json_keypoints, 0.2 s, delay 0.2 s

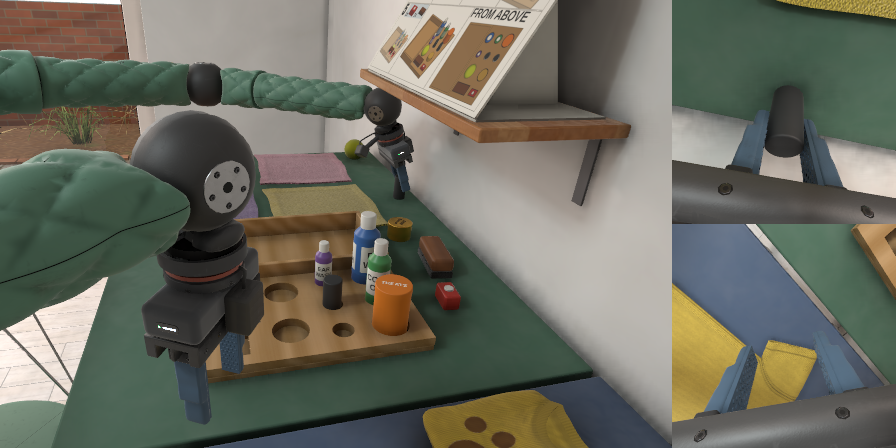R 574 -554 131, 0 0 -100, 50 86 0, 54. L 1048 132 39, 34 0 -94, 0 100 0, 29. Base. Camera 587 -893 460, 24 86 -44, 97 -25 4
{"right": {"points": [573.4, -553.4, 251.1, 555.1, -585.5, 131.1, 592.3, -521.7, 131.1]}, "left": {"points": [1006.7, 132.0, 152.0, 1047.8, 156.6, 39.3, 1047.7, 107.7, 39.2]}, "base": [0.0, 0.0, 0.000]}

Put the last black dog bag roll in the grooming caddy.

{"right": {"points": [573.8, -553.3, 250.9, 555.4, -585.5, 130.9, 592.7, -521.7, 130.9]}, "left": {"points": [1001.7, 132.0, 165.9, 1042.9, 153.6, 53.3, 1042.8, 110.7, 53.2]}}
